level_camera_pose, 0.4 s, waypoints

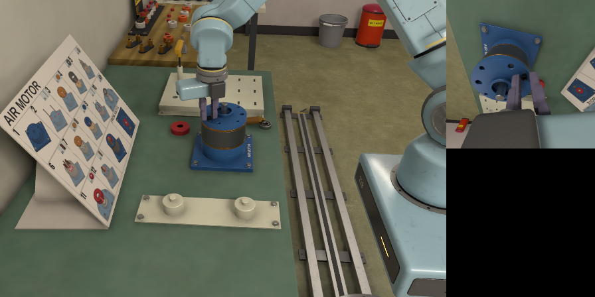R -17 460 787, 0 100 0, -93 0 -36, 14. Base. Camera 574, 1 58 81, 100 -2 0
R496615447500600500407500464014 B500500500

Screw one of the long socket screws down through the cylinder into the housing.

R495615448500600500466500406014
